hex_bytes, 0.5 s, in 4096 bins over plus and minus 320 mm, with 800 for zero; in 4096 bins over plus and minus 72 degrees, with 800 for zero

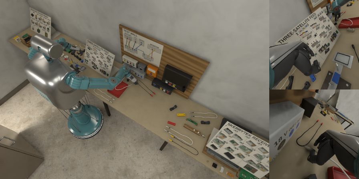R 8 1404 984, 15 98 15, 71 0 -70, 10, tips 18 29 106, 17 65 108, 6 43 74. L -607 1240 1221, 10 97 -24, -91 0 -41, 10, tips 17 -29 107, 18 -65 107, 6 -43 74. Base. Camera 1418, 0 84 54, 100 -1 0

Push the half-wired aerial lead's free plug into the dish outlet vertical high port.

7F27FF845800800800FF180080D8008067D2801800800800800800800800800800E3C800800800800800800800800800800800800
